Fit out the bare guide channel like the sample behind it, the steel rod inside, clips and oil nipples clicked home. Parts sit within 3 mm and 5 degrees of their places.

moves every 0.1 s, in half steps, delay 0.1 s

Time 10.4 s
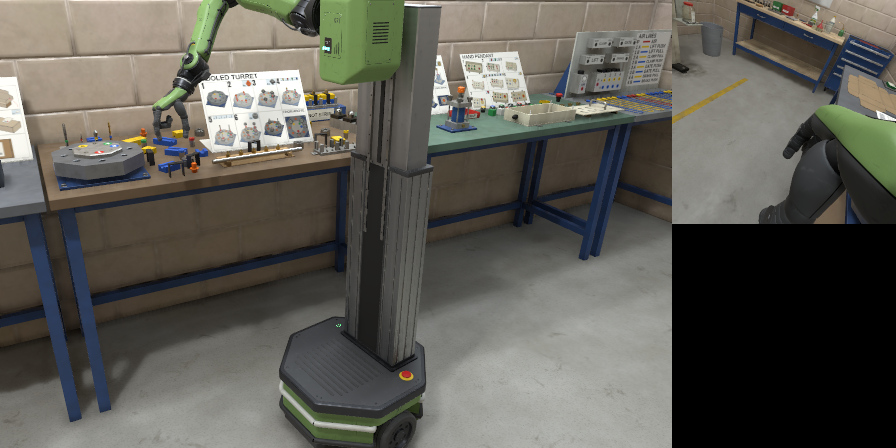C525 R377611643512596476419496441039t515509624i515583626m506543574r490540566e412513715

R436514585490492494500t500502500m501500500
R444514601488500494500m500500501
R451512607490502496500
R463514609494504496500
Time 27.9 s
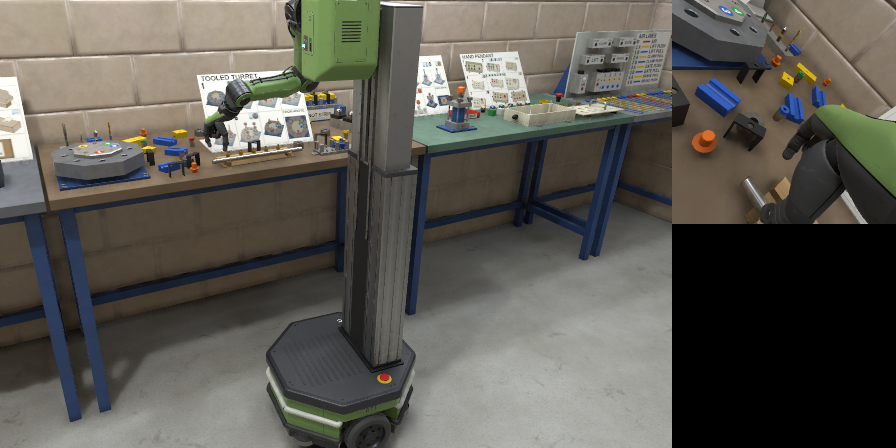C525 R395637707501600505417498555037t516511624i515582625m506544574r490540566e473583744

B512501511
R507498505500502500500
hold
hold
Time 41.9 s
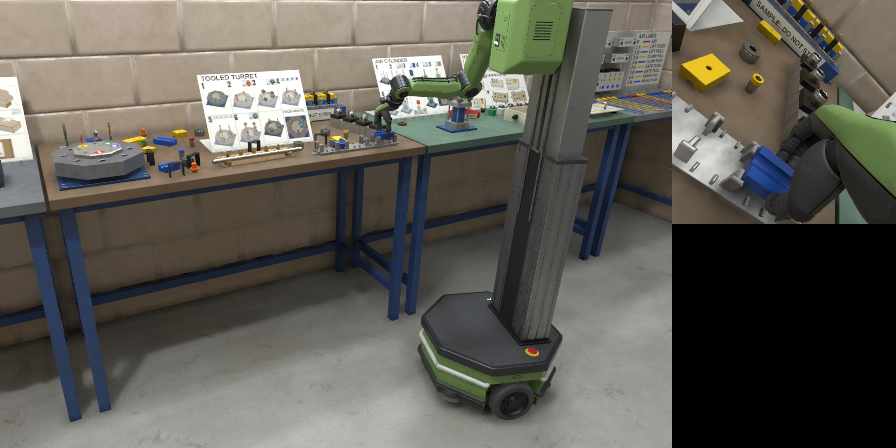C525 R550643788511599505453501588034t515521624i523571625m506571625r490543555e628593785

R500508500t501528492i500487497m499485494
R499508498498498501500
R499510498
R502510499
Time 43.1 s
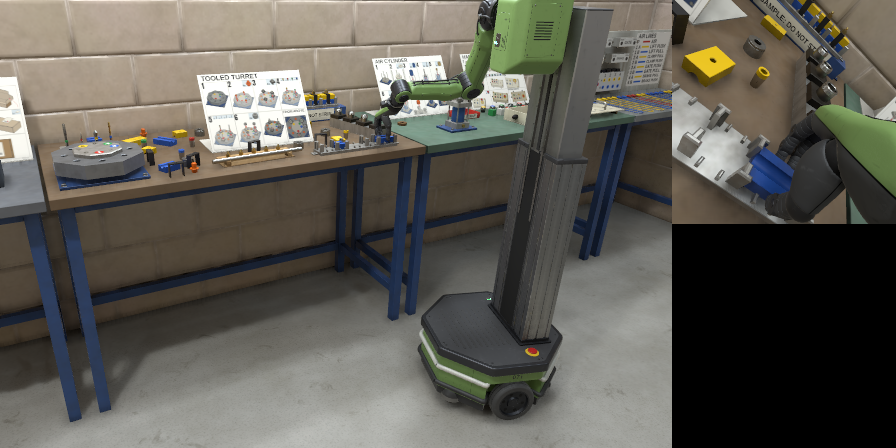C525 R550647788510599503453502588034t514521624i524570625m505570625r490543555e629594784

R499504498
R499502498500500500500t501522494i499491497m500489496
Rt500508499i500497499m500496499
Rt500499500i500501500m500501500
R499500498t500498500i500502501m500502500
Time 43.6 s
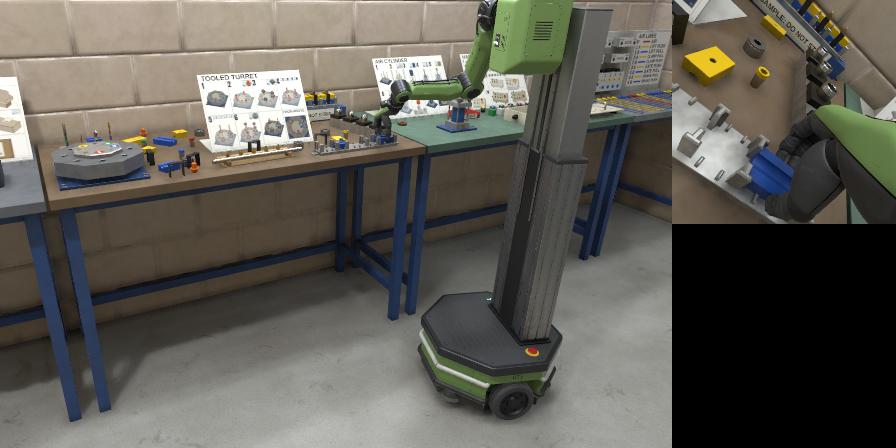C525 R550647788510599503453502588036t514520625i524570625m506570625r490543555e630594784

Rt500498500i500504501m500503500
Rt500497500i500505500m500504500
Ri500506500m500504500r500498504
Rt500499500r500499505
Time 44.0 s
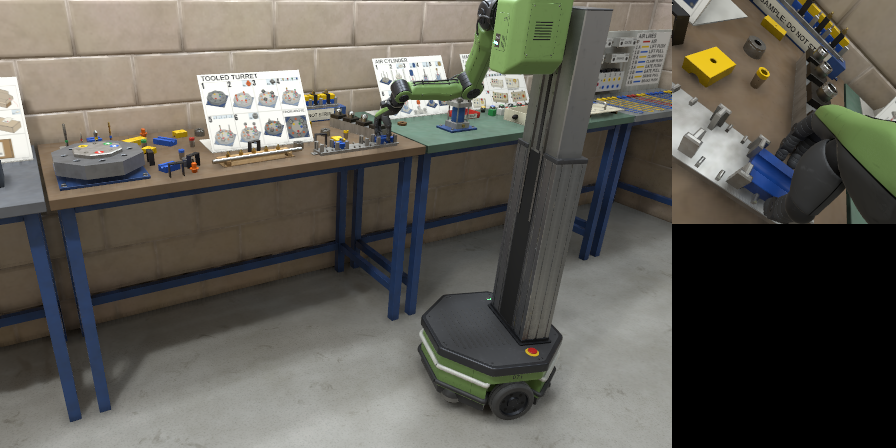C525 R550647788510599503453502588043t515517625i524575626m506575625r490543556e629594784

R500496500t500498500i500504500m501504500r500500506
R500480500503500501500t500495500i500505500m501506500r500499506
R500462500504500500500
R499454498506502499500m500503500r500499503
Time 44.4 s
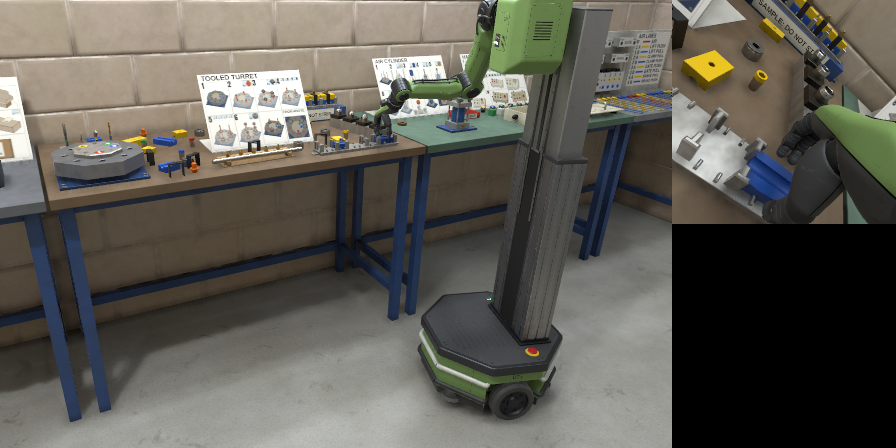C525 R550644788510599505453500588053t514513625i524581626m506581625r490541564e629594785

R499456498506502499500
R500474500
R500492500
hold
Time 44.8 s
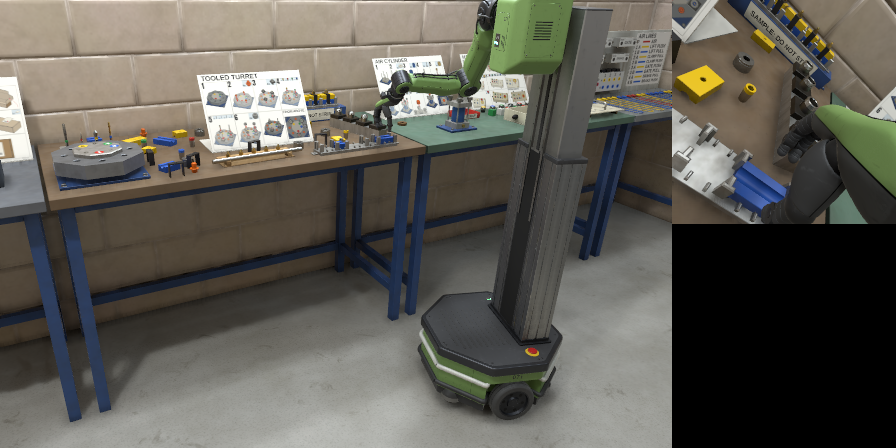C525 R550637788510599508453498588056t514511625i524582626m506582625r490541565e628592787

R502500499r500500501
hold
B504500501
R500500500 B510500503
B517500505
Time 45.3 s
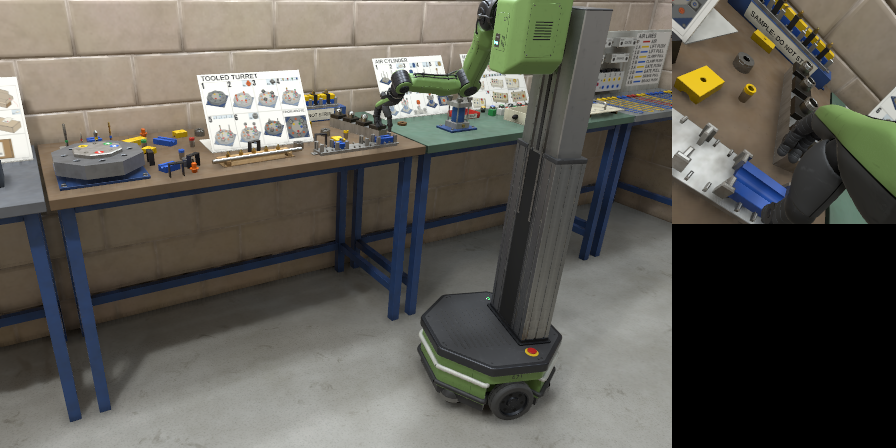C525 R549637787510599508453498588056t514511625i524582626m506582625r490541566e627592787

B524500507
B531500508
B537500510
B543500512
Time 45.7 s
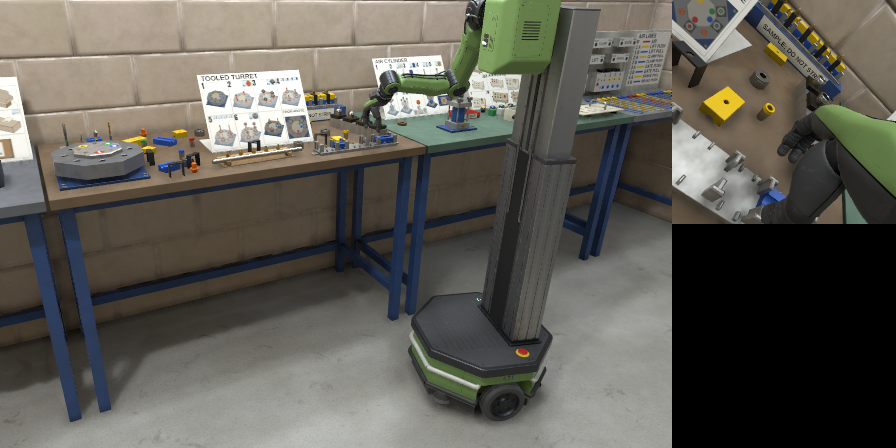C525 R536637783510599508451498587056t514511625i524582626m506582625r490541566e616592785

B549501514
B554501516
B558501516
B562501516
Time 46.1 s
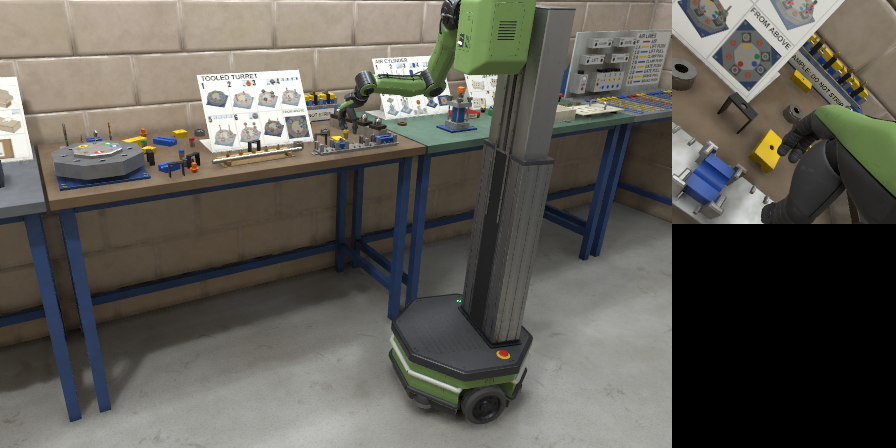C525 R511637774509599509448498585056t514511625i524582626m506582625r490541566e592592779

B566501518
B569501519
B571501519
B572501520
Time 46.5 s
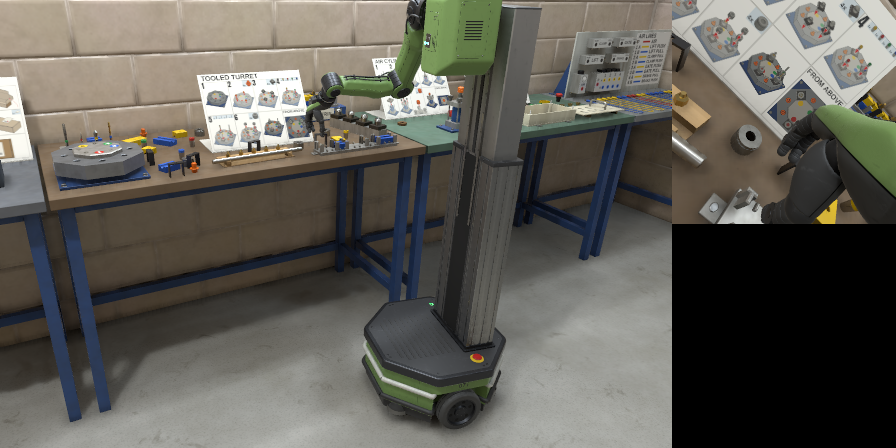C525 R478637761509599509443498582056t514511625i524582626m506582625r490541566e560592770

R499500498 B573502521
B573502521
B572501519
B571501517
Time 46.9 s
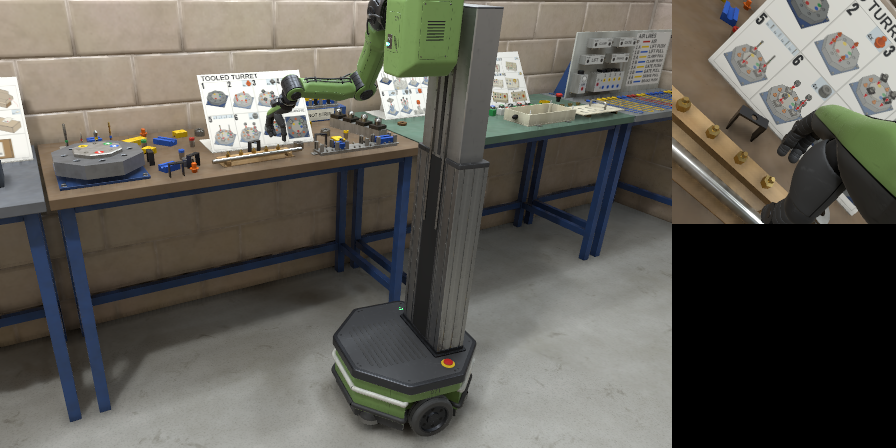C525 R443637743509599509438498578056t514511625i524582626m506582625r490541566e524592758

B569501519
B566501519
B563501518
B559501516
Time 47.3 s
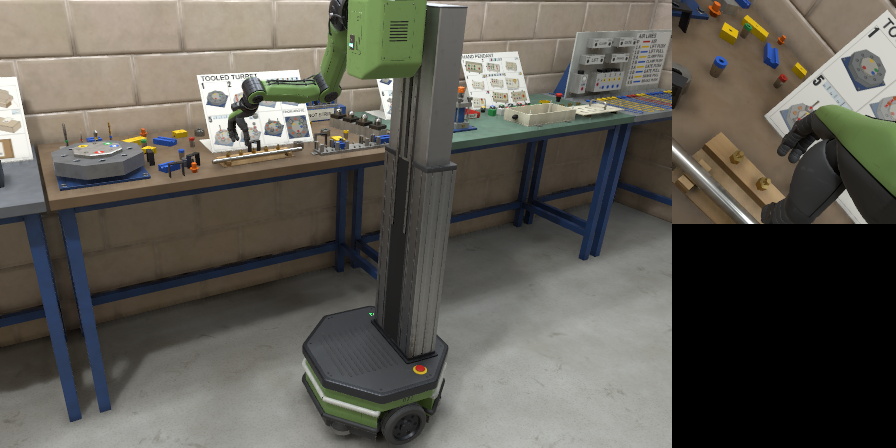C525 R412637726508599510434498575056t514511625i524582626m506582625r490541566e491592745

B554501515
R502498502 B549501513
B543501511
B538501509
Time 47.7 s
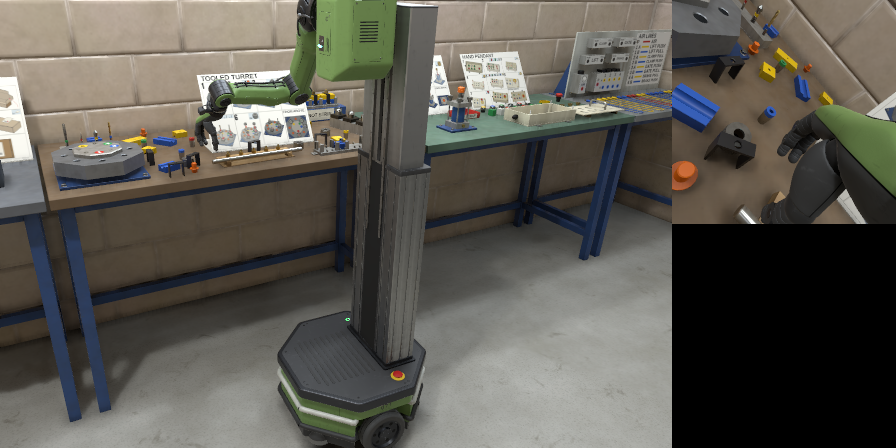C525 R388637711508599510430498572056t514511625i524582626m506582625r490541566e465592733

B531501508
B525501506
B518500504
B511500502
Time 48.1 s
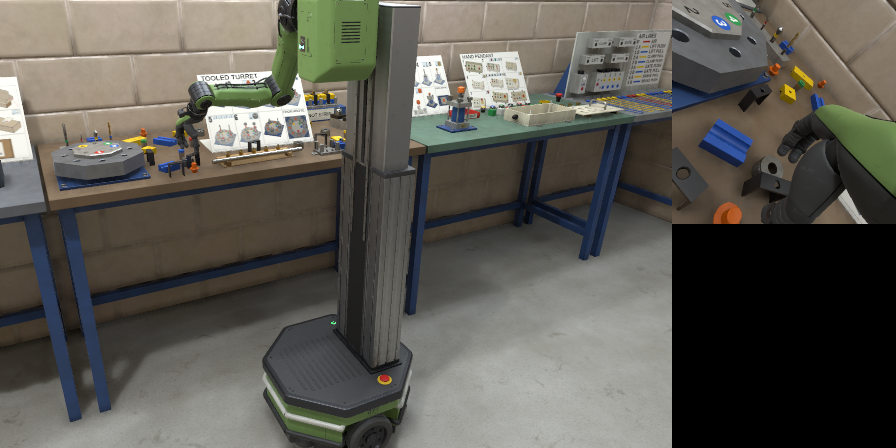C525 R375637702507599511429498570056t514511625i524582626m506582625r490541566e451592725

hold
hold
hold
hold
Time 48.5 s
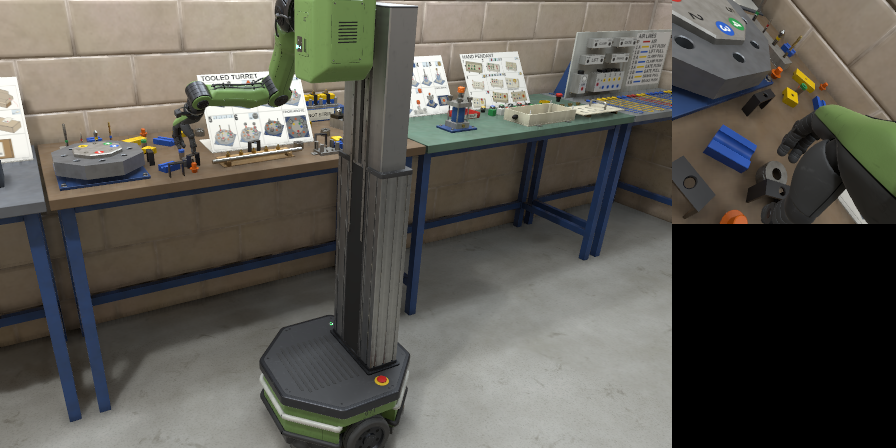C525 R374637701507599511429498570056t514511625i524582626m506582625r490541566e448592724

hold
hold
hold
hold
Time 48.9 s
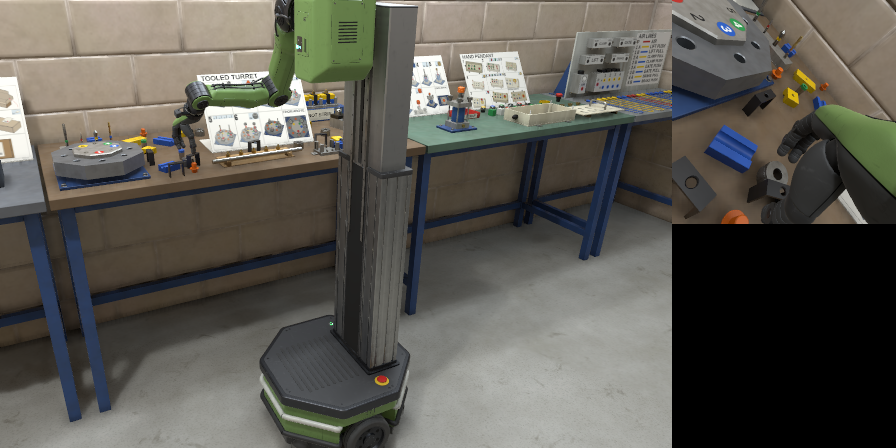C525 R374637701507599511429498570056t514511625i524582626m506582625r490541566e448592724

R483494497500496502500
R462490492501490504500
R443494487498486502500
R435502484498486502500
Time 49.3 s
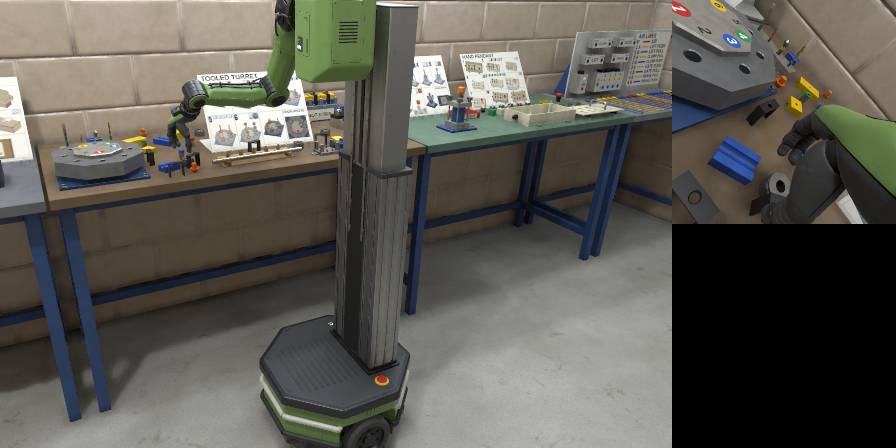C525 R368636700505599511425497566056t514511625i524582626m506582625r490541566e446592723

R449512486496492501500
R470520492498496498500
R488514498498498498500
R498504500
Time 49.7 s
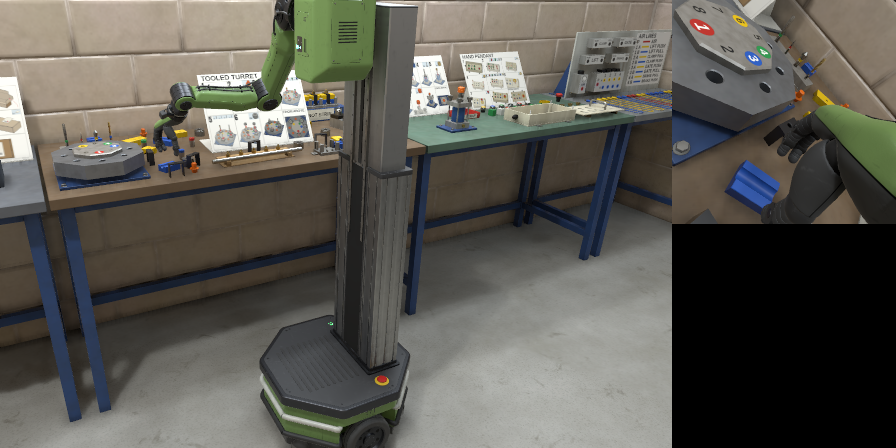C525 R359639697506599509422499562056t514511625i524582626m506582625r490541566e440594716

hold
hold
R498516498496500503500
R497532496492500503500
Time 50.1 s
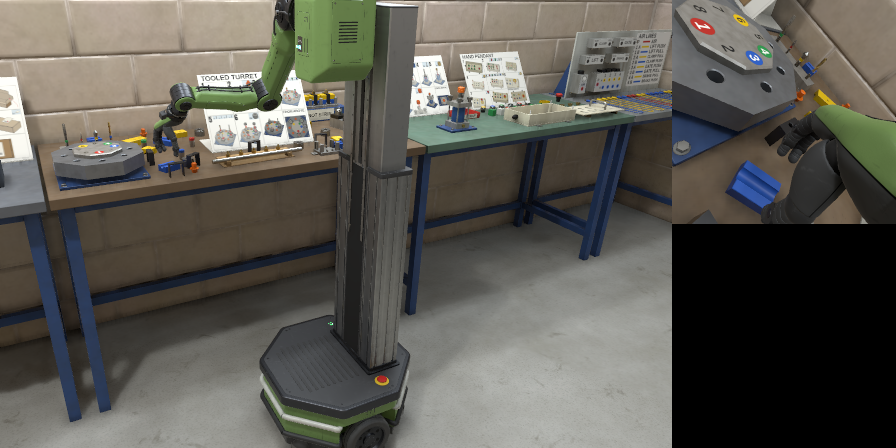C525 R359639697505600508422499562056t514511625i524582626m506582625r490541566e440594716

R500538498492500503500
R500536500493500505500t501504500i500497500m500497500
R502532500493500505500t501507500r500500499
R502528502495500505500t500503500m500497500r500499500
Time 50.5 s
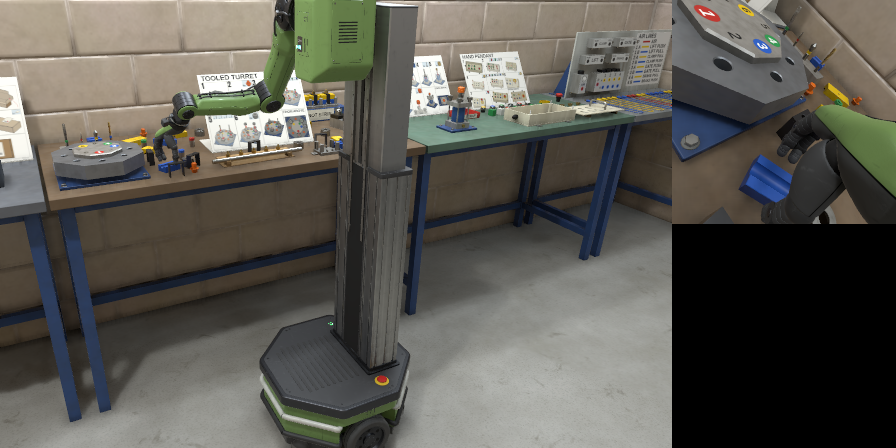C525 R359647697502600503422500562053t515513625i524580626m506581625r490541566e443596716

R502516500496500503500t500507499i500496499m500496499r500500499
R500504500t500499500i500499500m500499500r500500501
hold
Rt500503500i500497500m500497500
Ri500495500m500495500
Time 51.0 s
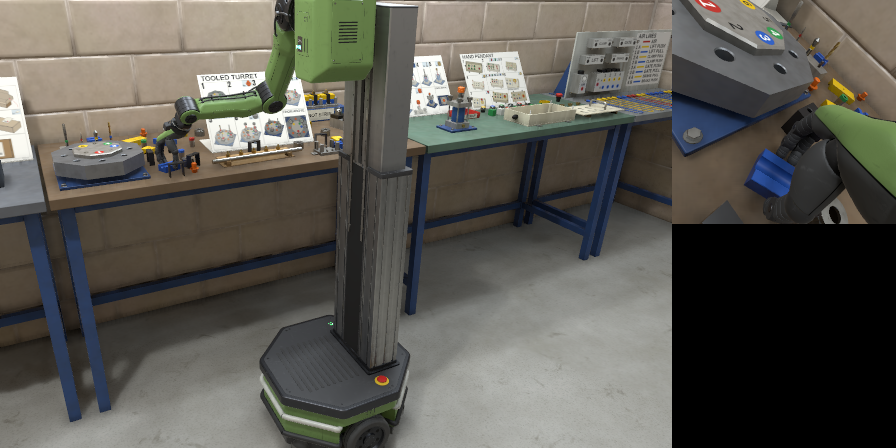C525 R359650697501600501422500562047t515516624i524578625m506578625r490540566e444596716

Ri500495500r500500499
Rt500504500i500495500m500496500
Rt500499500i500495500m500495500
Rt500501500i500499500m499500500
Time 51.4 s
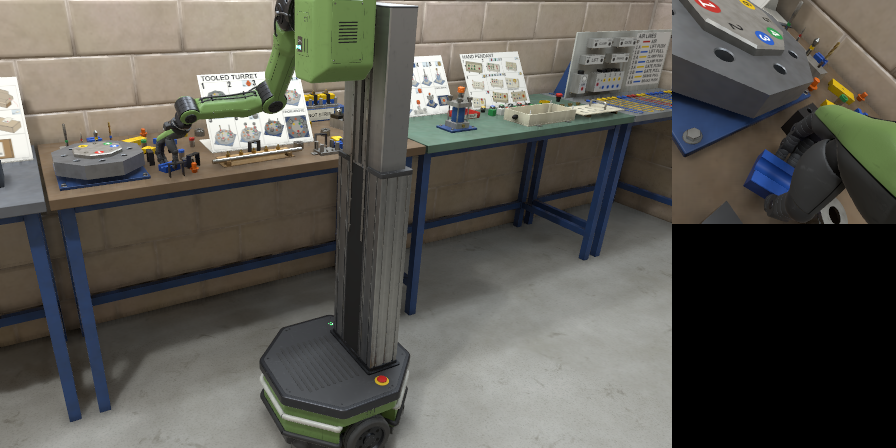C525 R359650697501600501422500562038t515520624i524573625m506573625r490540566e444596716

Rt501512498i499496499m500497499r500500499
Rt502524494i499492498m500492497r500500497
R500498500t502529492i498487497m500488496
R500488500500500502500t502527492i498486496r500500497
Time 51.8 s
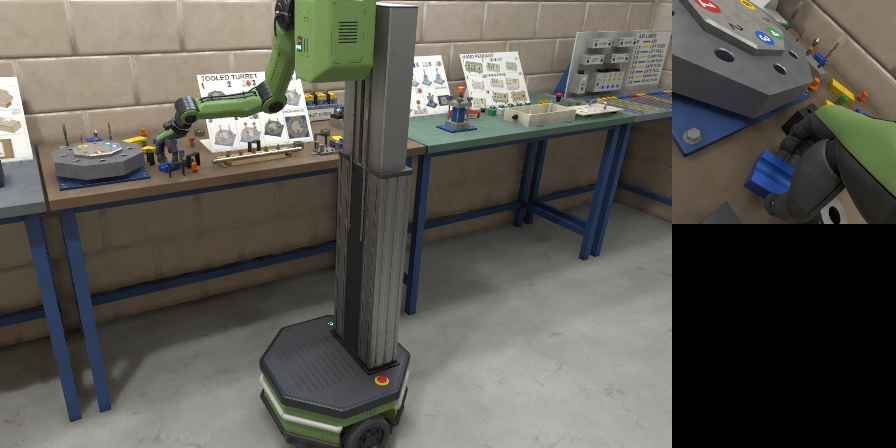C525 R359650697501600501422500562035t515522624i524572625m506572625r490540564e444596716

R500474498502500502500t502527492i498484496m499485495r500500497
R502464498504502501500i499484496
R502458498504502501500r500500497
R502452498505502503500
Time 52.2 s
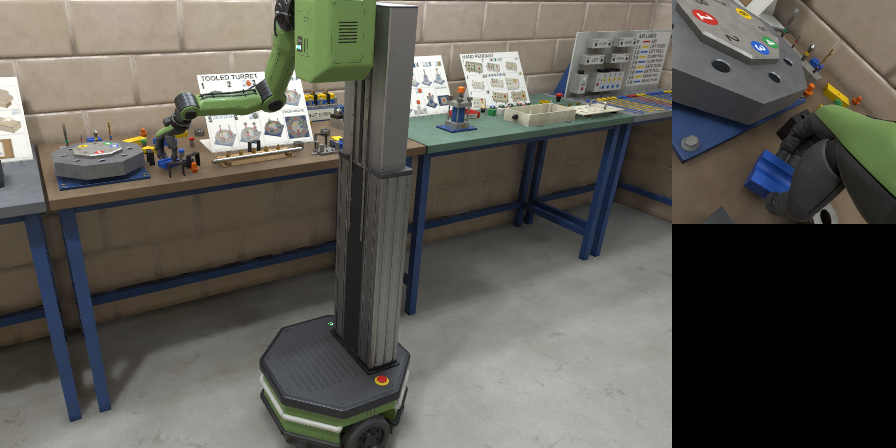C525 R359646697500600502422498563034t515522624i523571625m506571625r490540561e444595717

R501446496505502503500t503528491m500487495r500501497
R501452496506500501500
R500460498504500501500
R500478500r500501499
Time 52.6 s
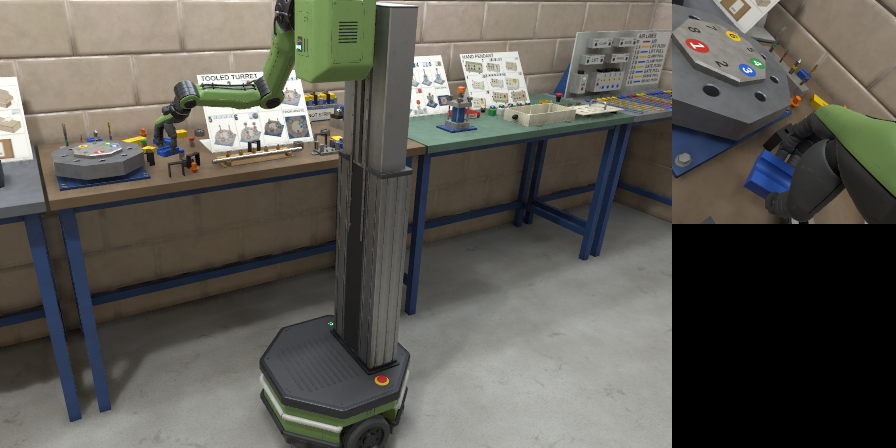C525 R359634697498600507423494563034t515522624i524571625m506571625r490541557e441592720

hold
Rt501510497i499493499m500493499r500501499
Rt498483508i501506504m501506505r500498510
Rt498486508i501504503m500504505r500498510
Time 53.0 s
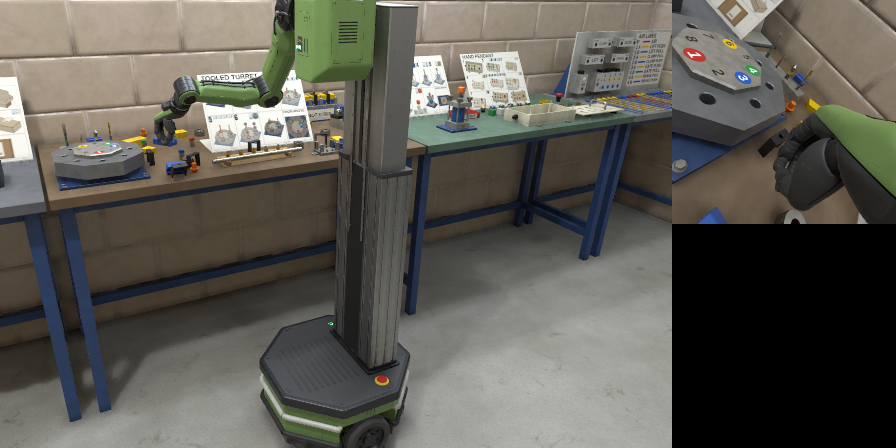C525 R359632697497600507423493563000t517548617i522557622m506558620r490542556e441592720

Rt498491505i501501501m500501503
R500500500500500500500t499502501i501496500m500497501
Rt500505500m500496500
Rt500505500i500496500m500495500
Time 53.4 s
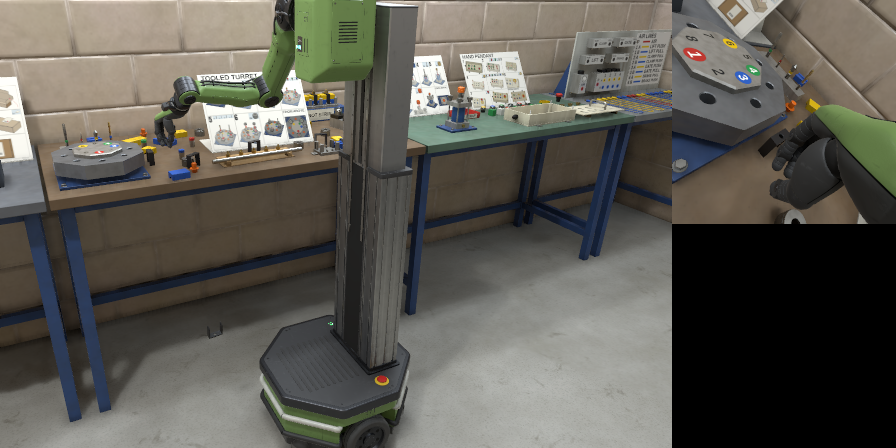C525 R359632697497600507423493563009t515536624i524559625m506560625r490540566e441592720

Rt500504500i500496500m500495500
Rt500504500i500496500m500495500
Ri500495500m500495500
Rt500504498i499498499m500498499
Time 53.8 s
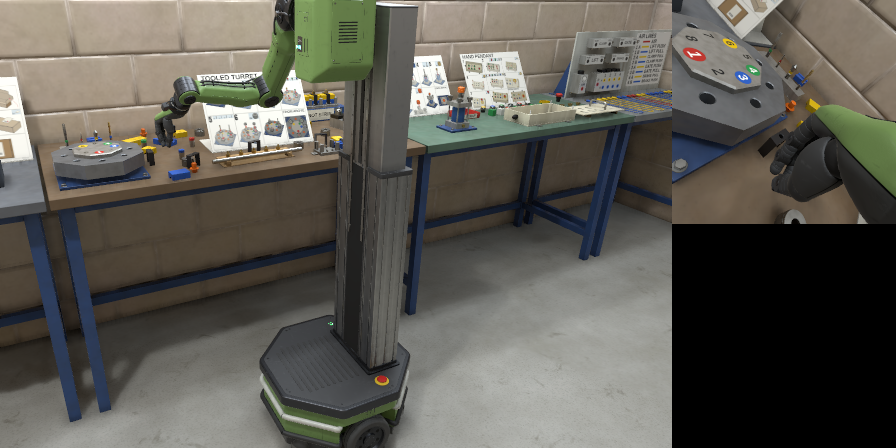C525 R359632697497600507423493563000t515541624i524554625m506554625r490540566e441592720

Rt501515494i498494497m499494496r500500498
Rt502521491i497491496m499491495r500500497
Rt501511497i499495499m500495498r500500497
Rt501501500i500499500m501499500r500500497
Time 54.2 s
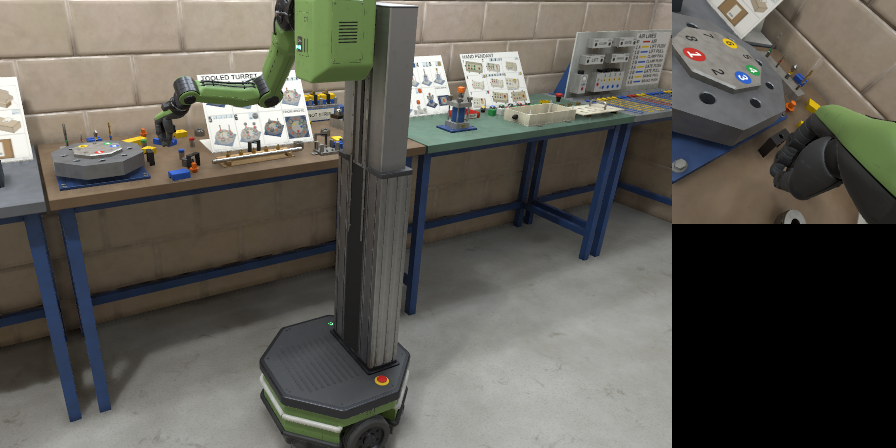C525 R359632697497600507423493563000t515546623i523552625m505551624r490540564e441592720

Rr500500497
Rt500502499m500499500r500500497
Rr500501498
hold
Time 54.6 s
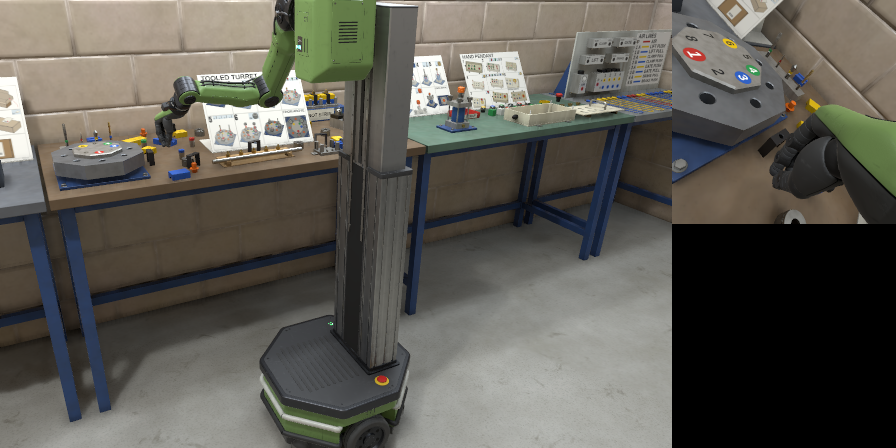C525 R359632697497600507423493563000t515544624i524553625m507552625r490541560e441592720

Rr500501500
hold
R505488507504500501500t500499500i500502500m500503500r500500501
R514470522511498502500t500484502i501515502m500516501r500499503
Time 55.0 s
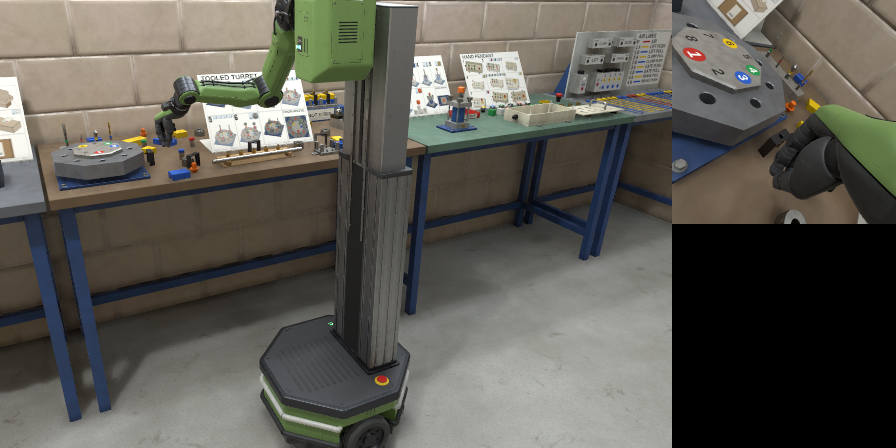C525 R359632697497600507423493563000t515544624i524553625m506552625r490542560e441592720

R531460546518500501500t500469501i501527501m500525501r500499505
R554462571528504498500t500468500i500524500m500528500r500499505
R566472583531510493500i499517499m500518499
R570486584531514489500i499508499
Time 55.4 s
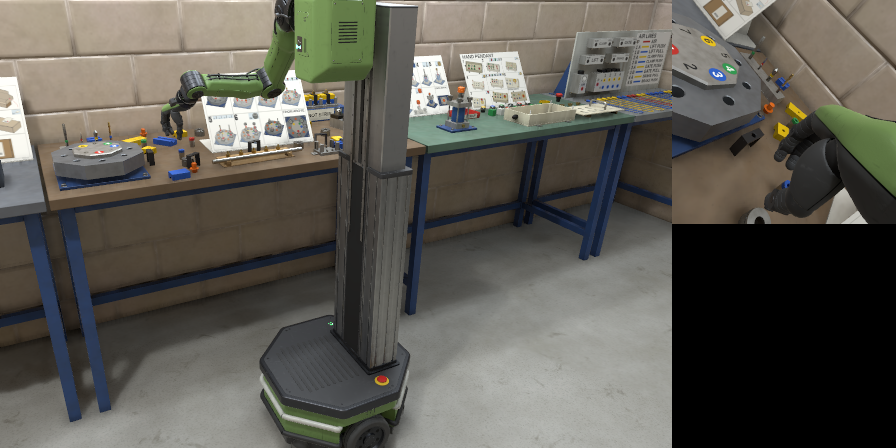C525 R365625706497598520423485562045t515517625i525577626m506577626r490540565e443584730

R560502570524514488500
R542516548514514488500
R524518525507510491500
R509510509
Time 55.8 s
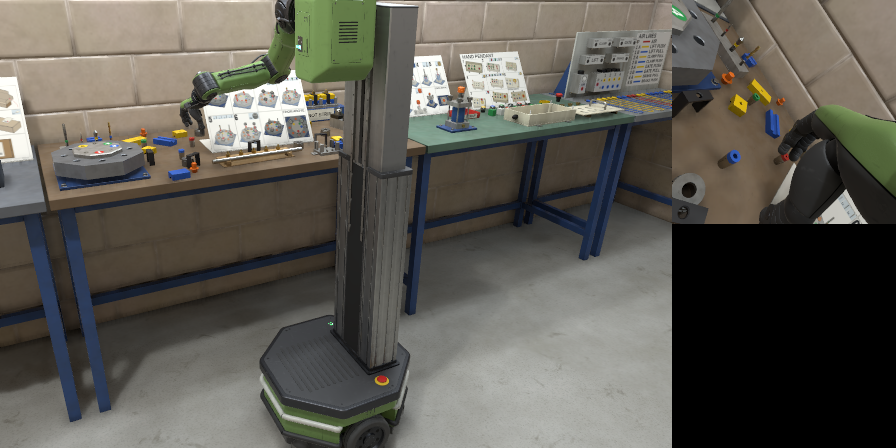C525 R378625722507593537428479566062t515508624i524585626m506585625r490540566e446576739

hold
hold
hold
B500500503
B500500508
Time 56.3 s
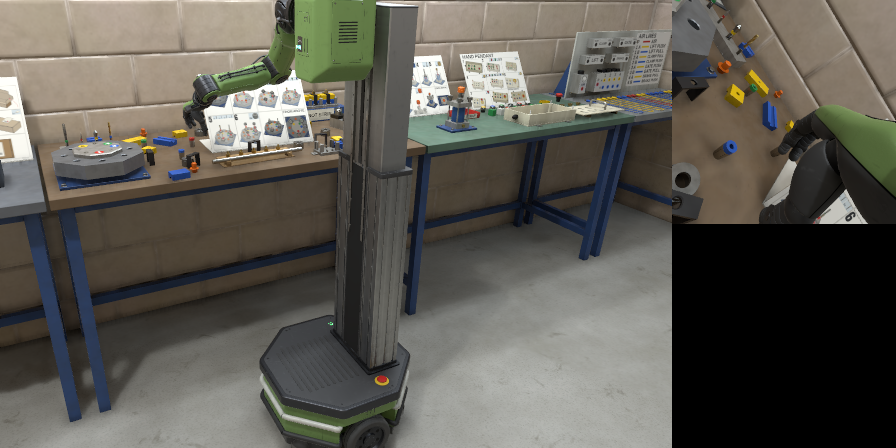C525 R380626723509592537429480568062t515508624i524585625m506585625r490540566e447576739

B500500513
B500500518
B500500523
B500500529
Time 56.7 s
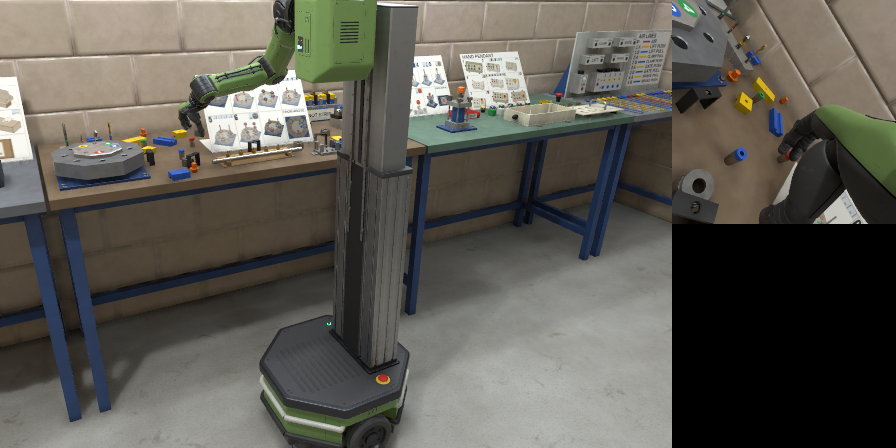C525 R376626718508592538426480564062t515508624i524585625m506585625r490540566e444576737

R500498498 B500500533
B500500538
B500500542
B500500547
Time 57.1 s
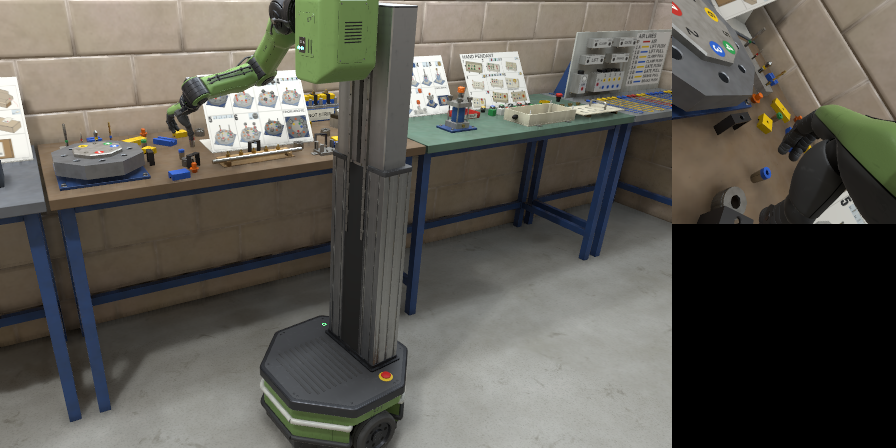C525 R369626704504592538420480556062t515508624i524585625m506585625r490540566e435576731

B500500551
R500500498 B500500555
B500500558
B500500562
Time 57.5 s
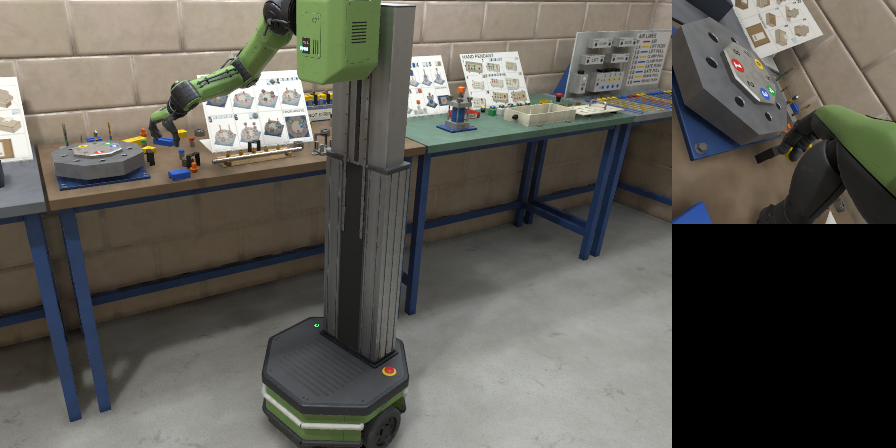C525 R361626682498592538412480543062t515508624i524585625m506585625r490540566e422576719

B500500566
B500500569
B500500572
B500500575
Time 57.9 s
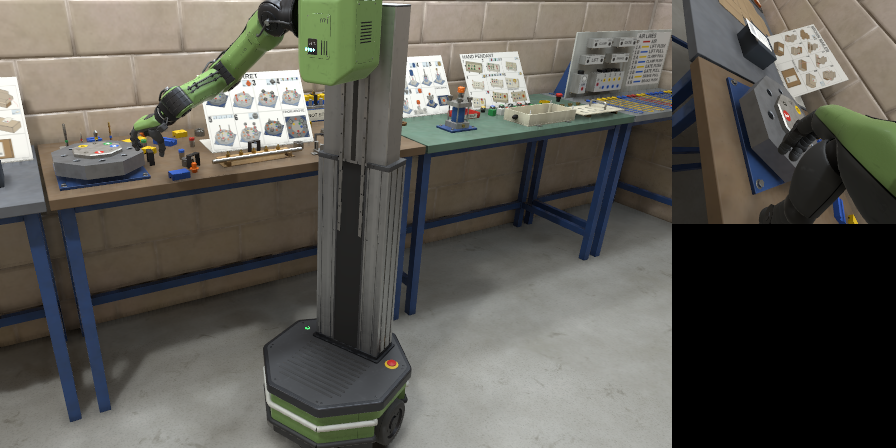C525 R356626653490592537405480525062t515508624i524585625m506585625r490540566e409576702

B500500578
B500500580
B500500582
B500500583
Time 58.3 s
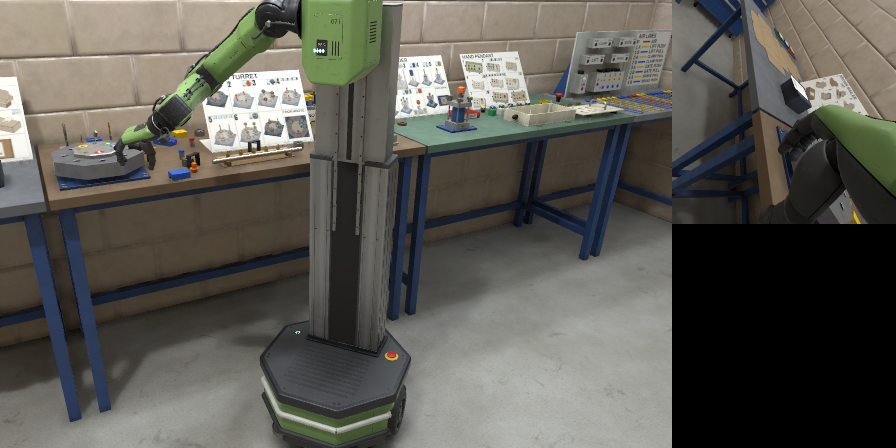C525 R358626618482592534402480502062t515508624i524585625m506585625r490540566e398576678

B500500585
B500500586
R501500499 B500500587
B500500587
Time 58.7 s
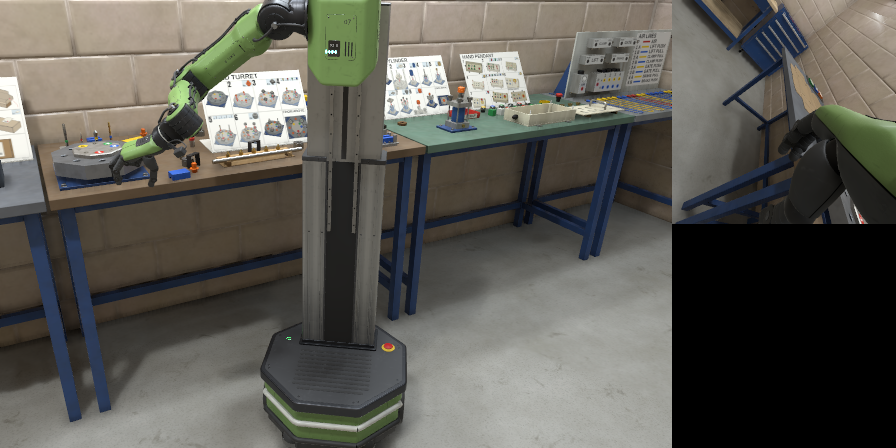C525 R370626582474592528405480477062t515508624i524585625m506585625r490540566e393576651

B500500588
B500500588
B500500587
B500500586
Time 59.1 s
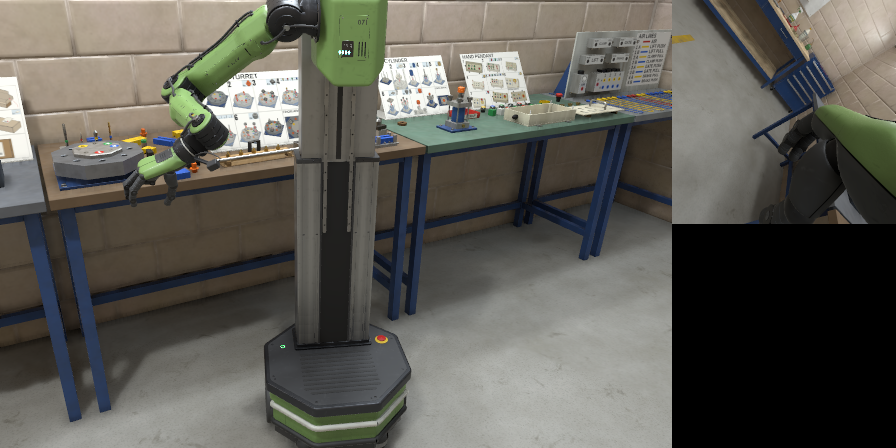C525 R390626549468592520414480453062t515508624i524585625m506585625r490540566e395577622

B500500586
B500500585
B500500582
B500500580
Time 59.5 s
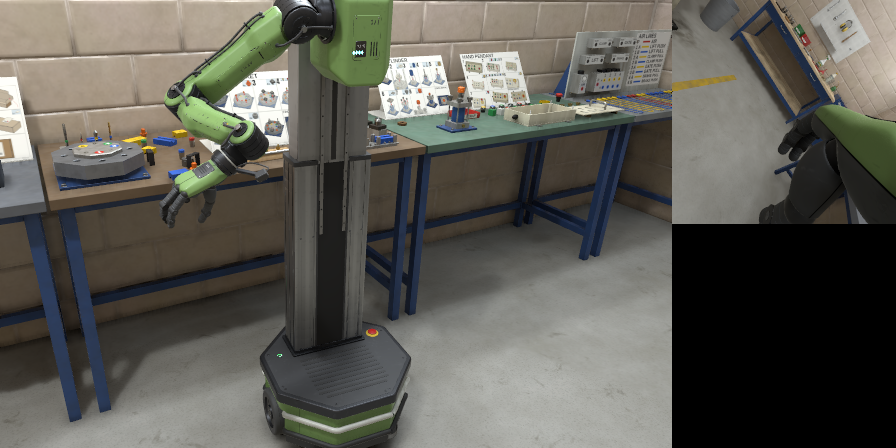C525 R418626523464592512429480433062t515508624i524585625m506585625r490540566e404577595

B500500579
B500500576
B500500573
B500500569
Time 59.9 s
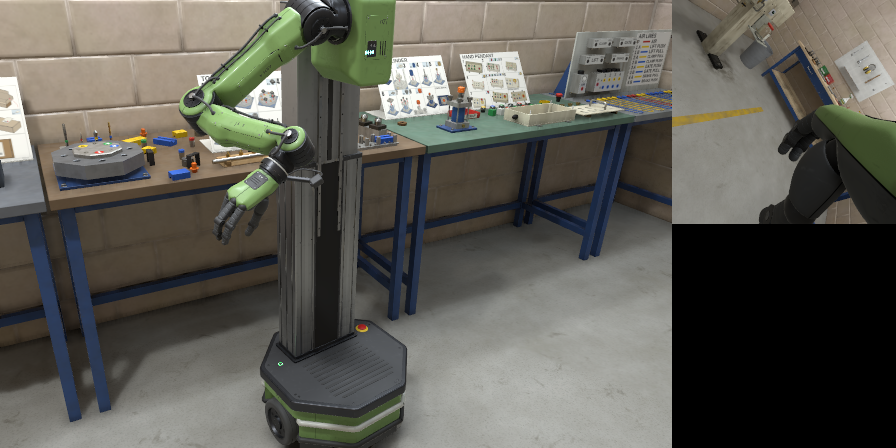C525 R448626507462592503446480418062t515508624i524585625m506585625r490540566e418577573

B500500567
B500500563
B500500560
B500500556
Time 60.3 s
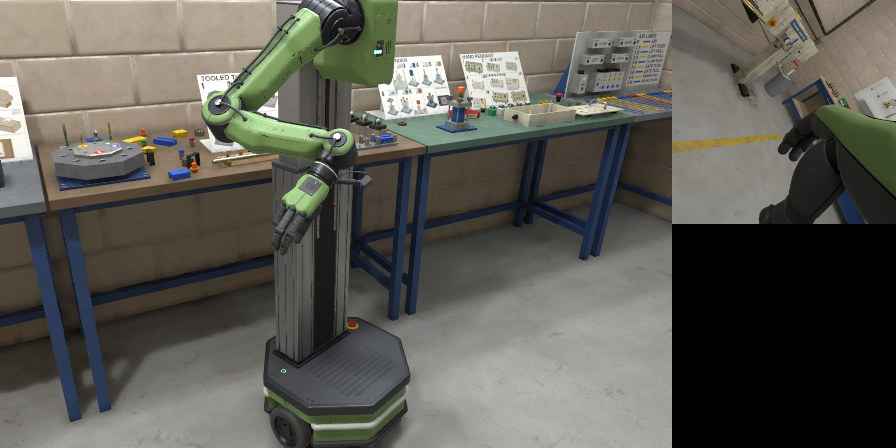C525 R476626499462592495464480409062t515508624i524585625m506585625r490540566e434577557

B500500552
R499500502 B500500547
B500500543
B500500538
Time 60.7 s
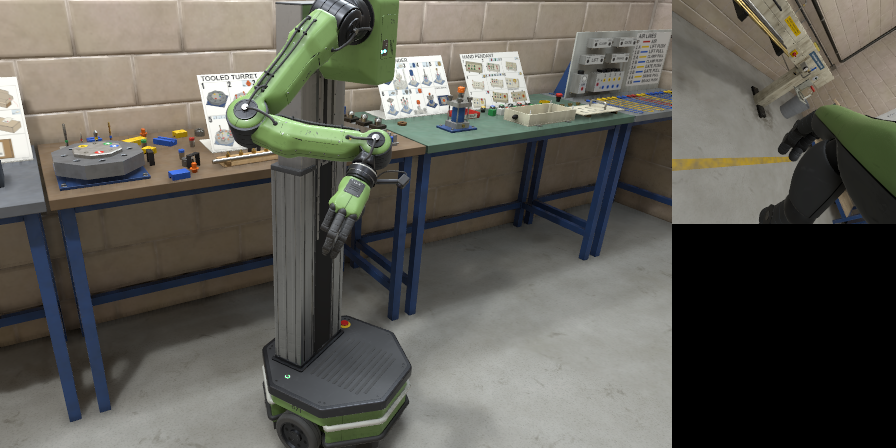C525 R500626496463592489479480404062t515508624i524585625m506585625r490540566e452576545

R500500500 B500500533
B500500529
B500500524
B500500519
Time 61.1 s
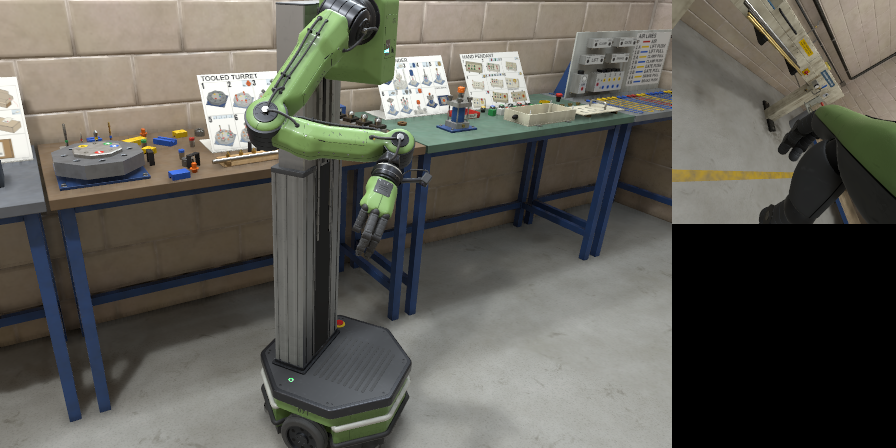C525 R514626497465592486488480403062t515508624i524585625m506585625r490540566e461576541

B500500514
R497500501 B500500509
hold
B505500501
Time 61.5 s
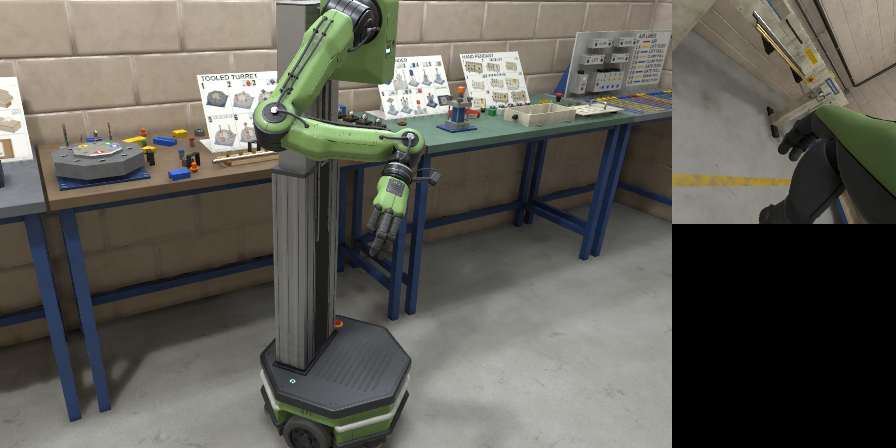C525 R518626497465592484491480402062t515508624i524585625m506585625r490540566e463576540

B515500500
B527500499
B538500499
B548500500
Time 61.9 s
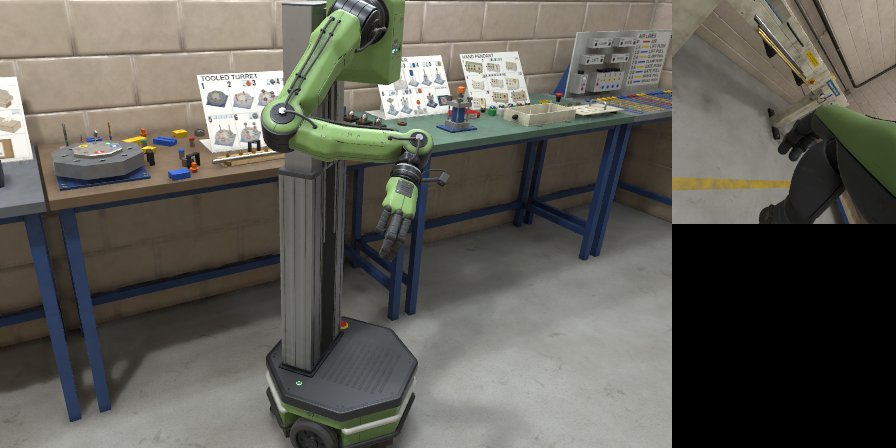C525 R524626494465592484491480402062t515508624i524585625m506585625r490540566e469576537

B556500500
B561500500
B565500500
B566500500
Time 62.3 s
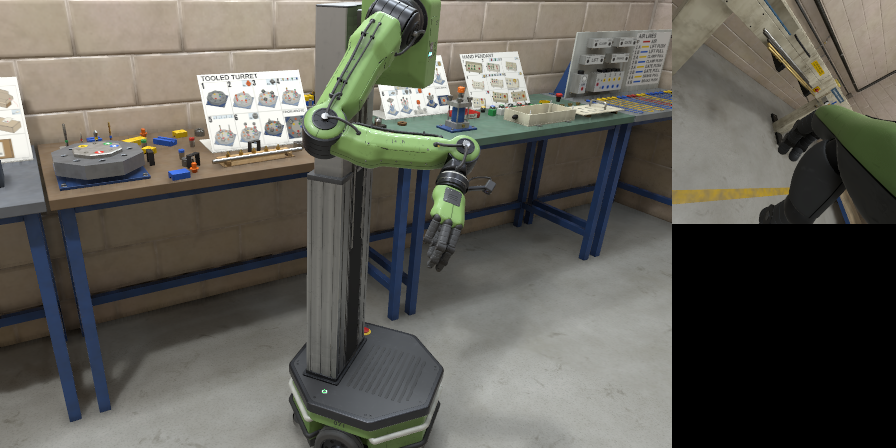C525 R547626484465592484491480402062t515508624i524585625m506585625r490540566e490576528

B565500500
B562500500
B557500500
B551500500
